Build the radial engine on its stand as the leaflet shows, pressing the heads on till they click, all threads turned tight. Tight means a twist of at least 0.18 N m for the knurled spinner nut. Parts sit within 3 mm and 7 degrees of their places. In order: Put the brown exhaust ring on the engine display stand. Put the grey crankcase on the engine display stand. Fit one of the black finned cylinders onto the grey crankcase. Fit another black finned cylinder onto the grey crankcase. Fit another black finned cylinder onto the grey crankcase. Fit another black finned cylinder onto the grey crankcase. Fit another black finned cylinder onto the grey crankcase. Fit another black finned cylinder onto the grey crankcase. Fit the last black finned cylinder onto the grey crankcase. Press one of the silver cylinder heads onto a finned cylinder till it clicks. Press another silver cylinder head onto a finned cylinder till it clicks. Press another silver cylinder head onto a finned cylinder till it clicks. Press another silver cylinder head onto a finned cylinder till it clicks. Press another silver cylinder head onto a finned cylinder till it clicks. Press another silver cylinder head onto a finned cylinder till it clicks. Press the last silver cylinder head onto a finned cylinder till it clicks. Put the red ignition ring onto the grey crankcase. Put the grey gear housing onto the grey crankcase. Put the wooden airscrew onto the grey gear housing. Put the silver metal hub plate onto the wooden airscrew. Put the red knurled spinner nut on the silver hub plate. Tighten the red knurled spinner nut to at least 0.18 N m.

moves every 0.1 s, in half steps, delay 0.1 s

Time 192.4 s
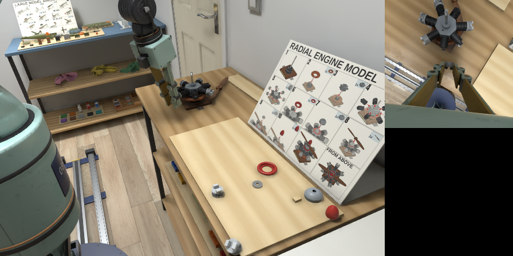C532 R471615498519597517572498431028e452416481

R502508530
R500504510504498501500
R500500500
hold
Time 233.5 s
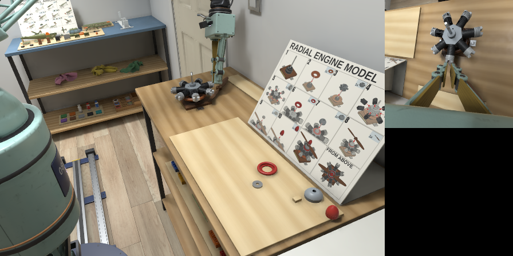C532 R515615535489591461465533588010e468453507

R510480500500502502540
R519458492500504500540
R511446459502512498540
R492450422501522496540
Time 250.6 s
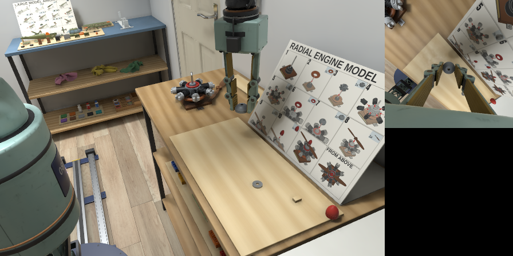C532 R526598455502600498589498454040e470410438

R450480601503484504500
R448480601503484504500
R448480601505484503500
R448482601505484503500
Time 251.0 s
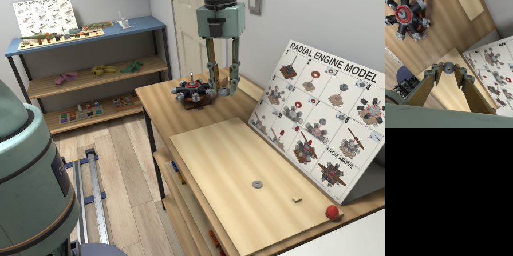C532 R515594476501600498594498465040e461407450

R448482601503482504500
R448482601503482504500
R448484601504484501500
R448486601504484501500
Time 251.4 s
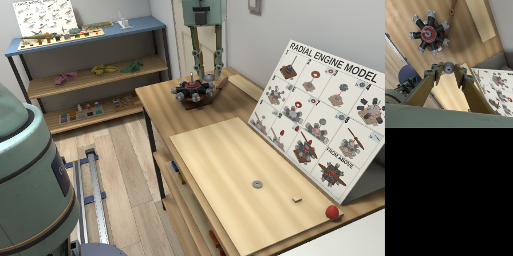C532 R505590494501600498597499475040e454406459

R448488603503486504500
R450494601503488504500
R453504594505492503500
R464522570504496501500
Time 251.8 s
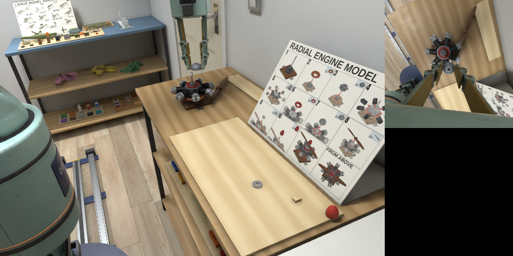C532 R494588515501600498599499485040e445406470

R479538543
R491530518
R499512504
hold
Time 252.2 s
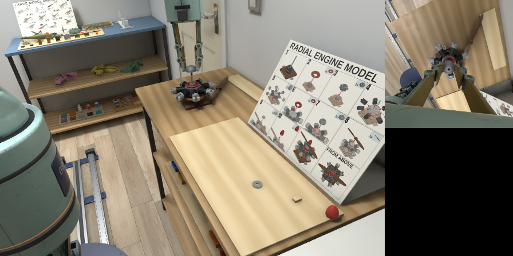C532 R490593523501600499599499486040e444410478

hold
R500504502
R500508502
R500510502
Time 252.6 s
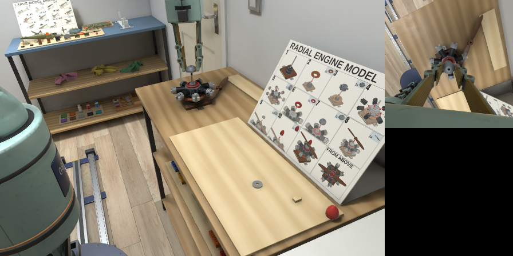C532 R490594523500600500599500485040e445410478

R500510500
R500508500
R500508500
hold
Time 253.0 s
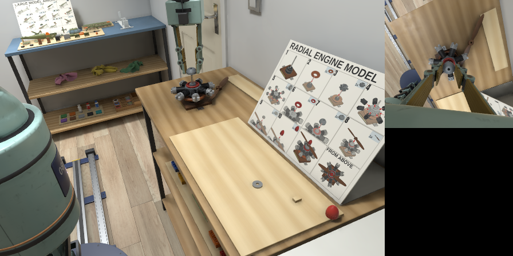C532 R490596523500600500599500485040e446411479

R500502500
hold
hold
R500510500
R500522500
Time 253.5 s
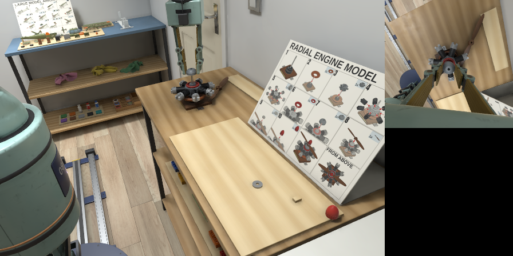C532 R490597523500600500599500485040e447412480

R500532500
R500534500
R500530500
R500524500
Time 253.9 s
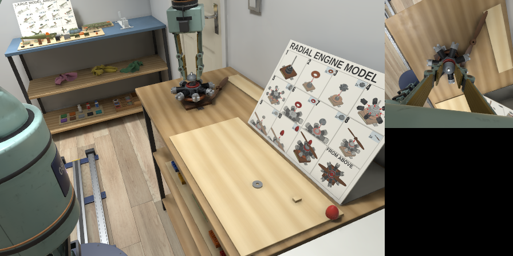C532 R490604523500600500599500485040e450416483

R500518500
R500512500
R500508500
R500506500
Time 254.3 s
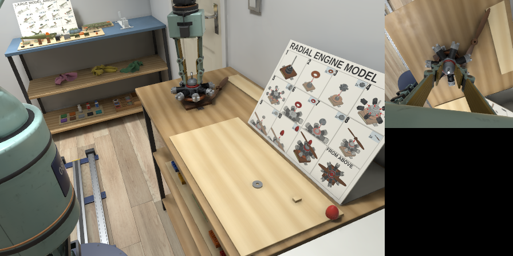C532 R490607523500600500599500485040e451418484

R500506500
hold
hold
R500506500500500500510
hold
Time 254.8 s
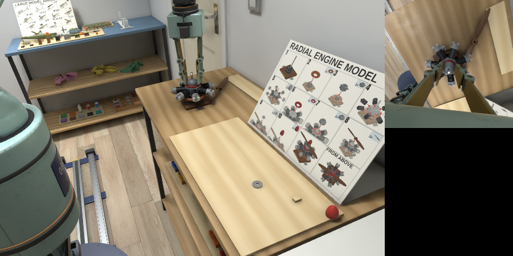C532 R490607523500600500599500486040e451418484

hold
hold
R500486500
R502462502
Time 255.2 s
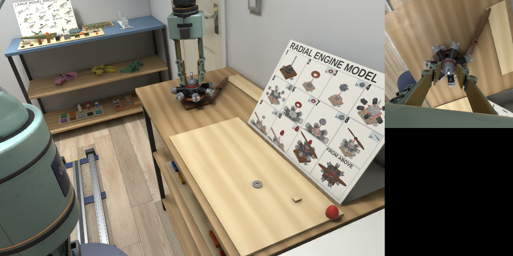C532 R490608523500600500599500486050e451418484

R519456517500504500500
R550472541500512500500
R575504561498518500500
R584524568498520498500
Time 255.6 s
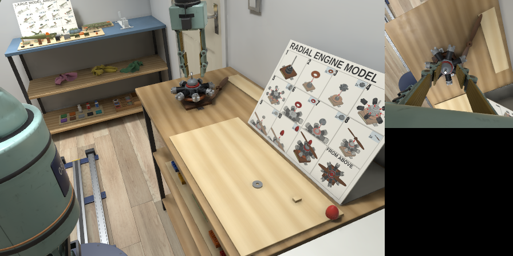C532 R495600527501600501598499482050e450416483

R584536568499520496500
R579546565501518496500
R562554549501516496500
R536558528
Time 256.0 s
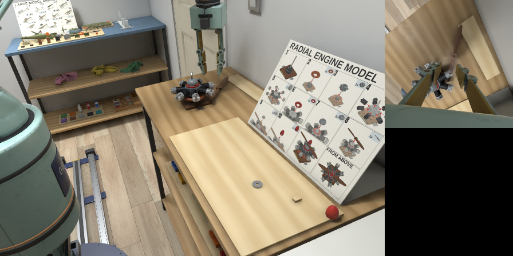C532 R514608542500600498594499467050e462433494

R514548510503504495500
R504524501
hold
hold
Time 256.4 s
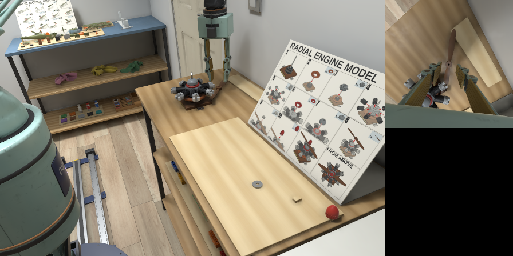C532 R517616545501600498593498464050e464438496

hold
hold
R500514500500500502485
R500528502499502504500
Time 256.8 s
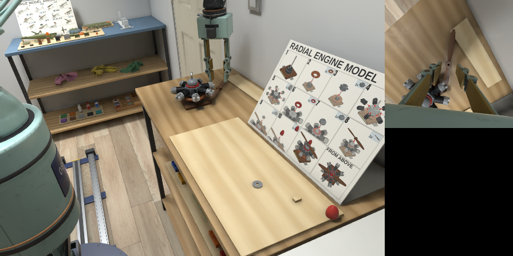C532 R517616545502600499593498464050e465438496

R500540502
R500540502
R500532500
R500524500
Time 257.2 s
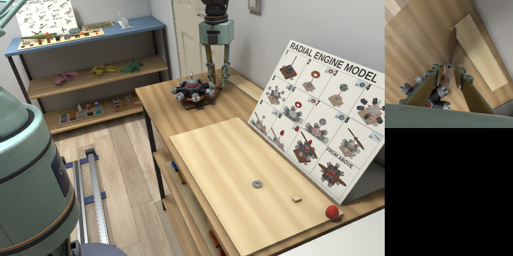C532 R517624545500600498593500463035e468444499

R500510500
R500502500
hold
hold
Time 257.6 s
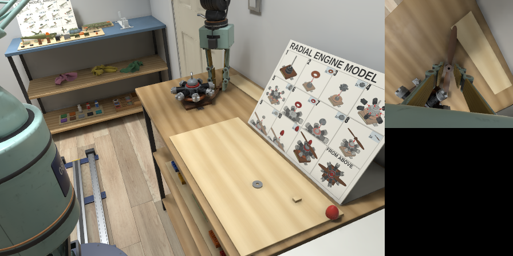C532 R517626545500600498593499463035e468445499

R500500500500500500488
hold
hold
hold
hold
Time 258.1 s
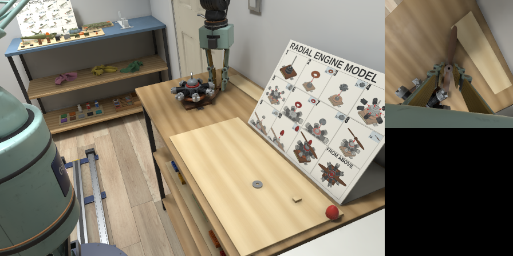C532 R517626545500600498593499463024e468445499

hold
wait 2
R520490507
R539478515
R555464520500496500500
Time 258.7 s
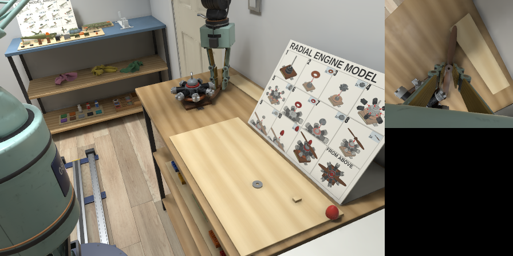C532 R519625546500600498593499463024e469445499

R552452517500490500500
R513438493502478500500
R466430470502466500500
R437430455502460500500
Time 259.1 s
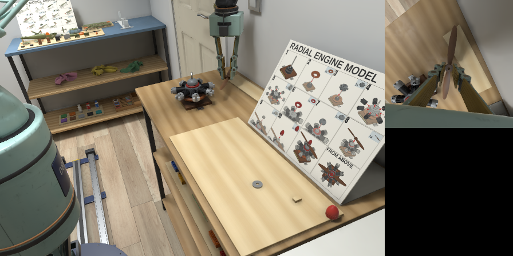C532 R523612545500600499597500478024e467438494

R432436454500458500500
R428442450500458500500
R426442451500460502500
R423446449498460502500
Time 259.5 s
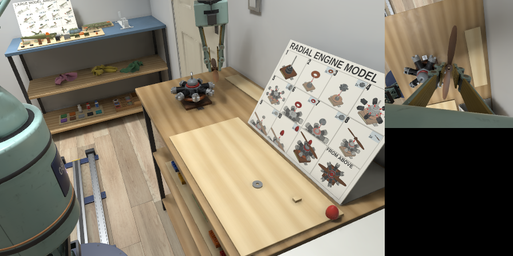C532 R509599535502600501600498508024e455421485

R426448451497460505500
R421456450497462505500
R430472452497468505500
R451504466497480505500
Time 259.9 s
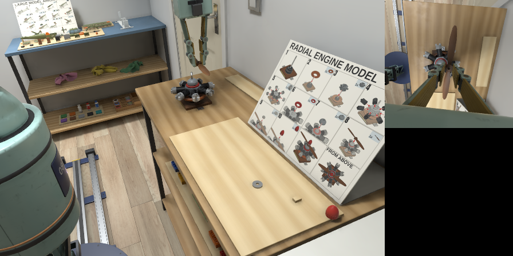C532 R493590525502600502594498535024e444408476

R475530484497492505500
R493532495
R496514499498500502500
hold
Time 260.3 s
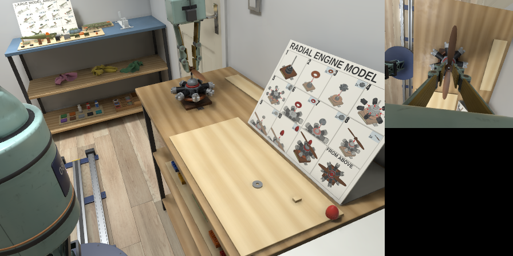C532 R490594523500600501592499538024e445410478

R500500500
hold
R500502500
R500508500
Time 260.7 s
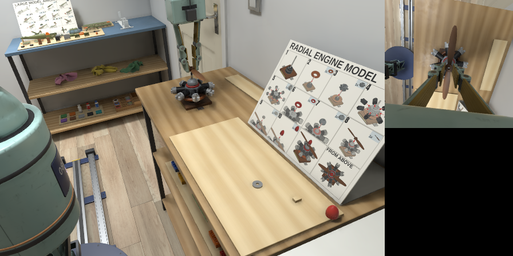C532 R490594523500600501592500538024e445410478

R500510500
R500508500
R500508500
R500510500
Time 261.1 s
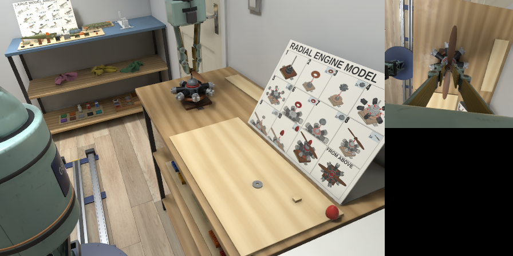C532 R490596523500600501592500538024e446411479

hold
hold
hold
R500508500
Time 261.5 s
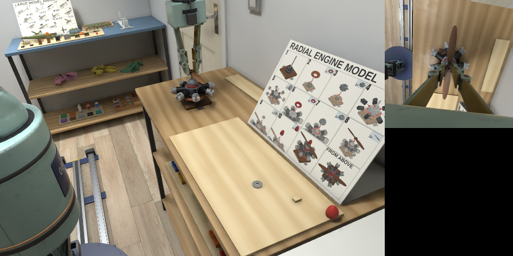C532 R490597523500600501592500538024e447412479

R500518500
R500524500
R500522500
R500516500
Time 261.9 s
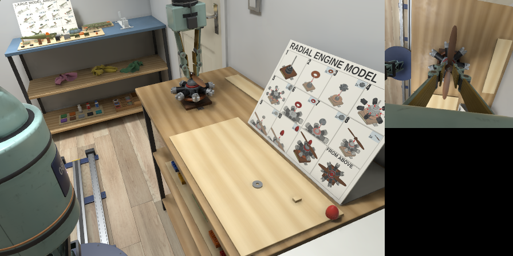C532 R490601523500600500592500538024e449414481

R500510500
R500508500
R500508500
R500506500
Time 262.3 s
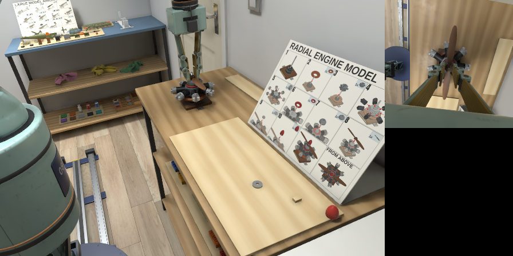C532 R490603523500600501592500538025e449415482

hold
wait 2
R500504500500498500509
hold
hold
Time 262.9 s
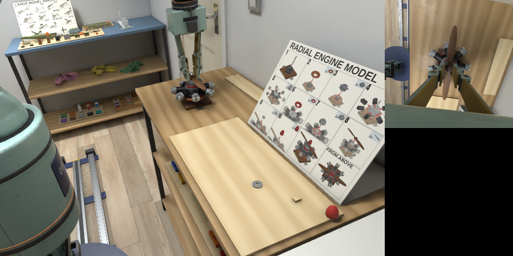C532 R490603523500600501592500539031e450415482

hold
R500486500
R502462500500498500500
R509444502500484500500
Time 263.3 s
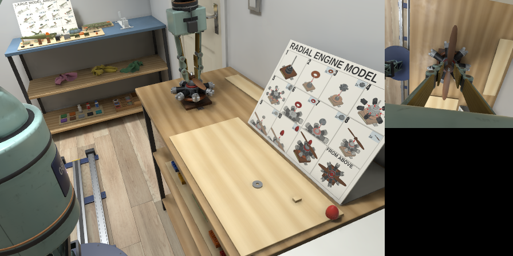C532 R490602523500600501592500539034e448413481

R522442508500462500500
R533460514498448502500
R542480517498444502500
R548500517500444502500
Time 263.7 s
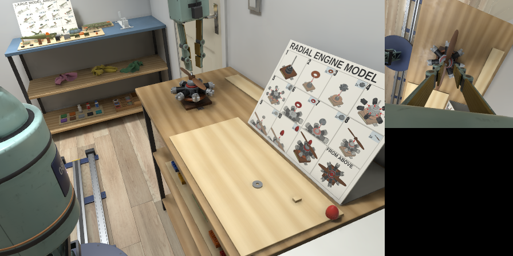C532 R495591525499600500577500563034e447411477

R548514517500442502500
R546520518502442502500
R544526518502444500500
R541528515502444500500
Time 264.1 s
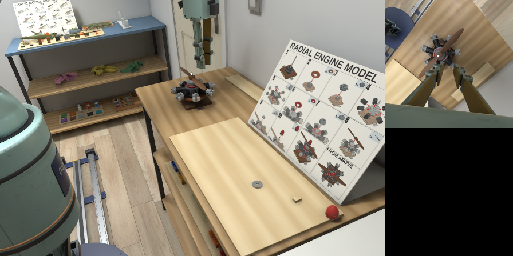C532 R505594529497600500544501590034e455417480

R537534515502444500500
R537536513502444500500
R535538514502444498500
R531542513502444500500
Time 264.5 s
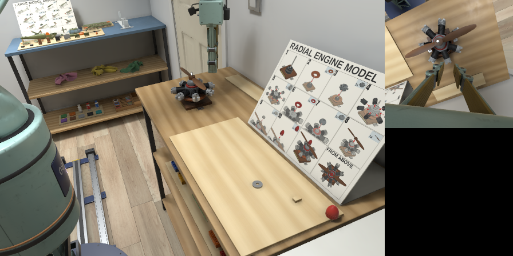C532 R513601532496600499504501600034e462426484

R527546511504444499500
R515550505502452500500
R495550497502468498500
R487540494502484498500
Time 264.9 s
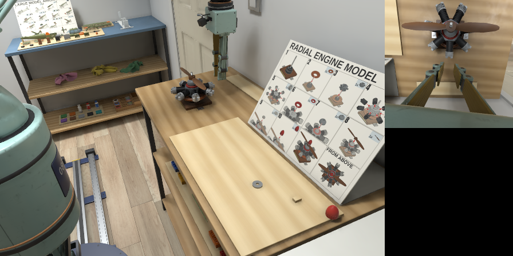C532 R518611533495600498467500594034e467434488

R491518496
hold
hold
hold
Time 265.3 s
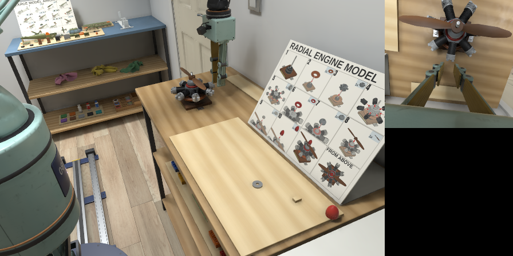C532 R516615533496600499463500593034e468434489

R498502500500500500476
hold
R500500500
hold
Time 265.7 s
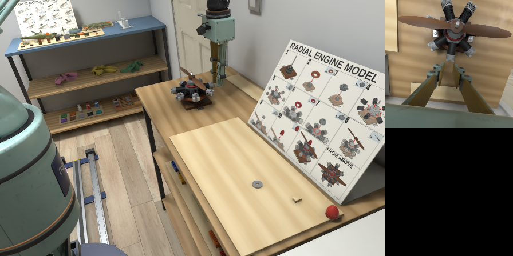C532 R516615533496600499463500593015e467434489

hold
hold
R498500498
R493502497
R489500498
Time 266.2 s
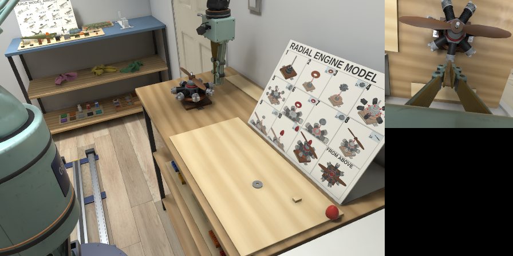C532 R515615533496600499463500593009e467434489

R491498498
R494496499
R494498499
R492498500
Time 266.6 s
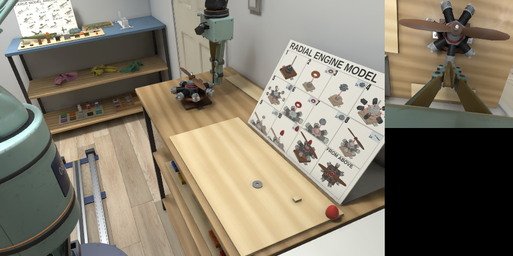C532 R515614533497600499463500593009e466433489

hold
R494500499
hold
hold
R496502499
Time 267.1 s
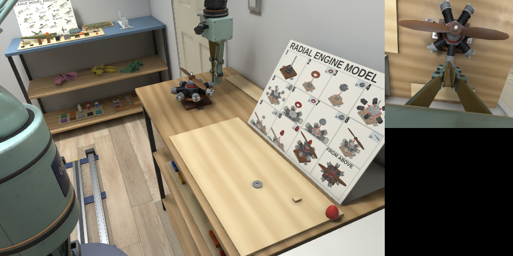C532 R514614533497600499463500593009e466433489

R498502500
hold
hold
hold
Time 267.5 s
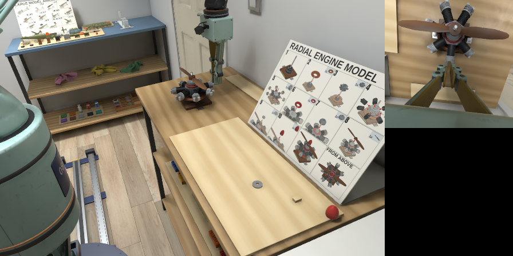C532 R514614533497600499463500593009e466433489

R514484499500500500526
R530468496500502500500
R536464465500504500500
R531474427500508500500
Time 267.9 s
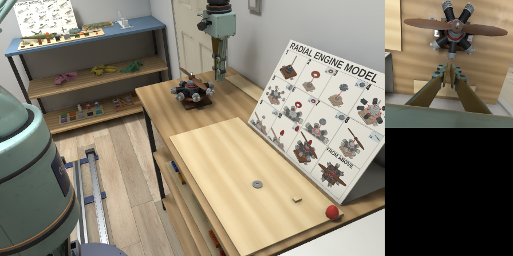C532 R519609531497600499464500593021e467431485

R524484400500514500500
R517488393500518500500
R514492392500520500500
R512494392498522500500
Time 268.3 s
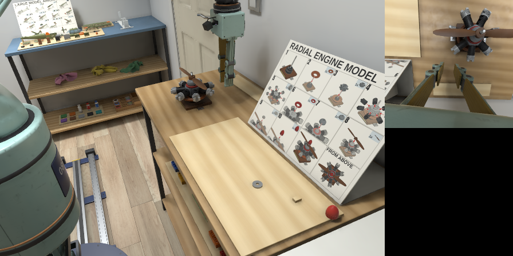C532 R523606509497600501475499597035e471424471

R510496392498522498500
R508498393496522499500
R508498391496522499500
R508498393496522501500
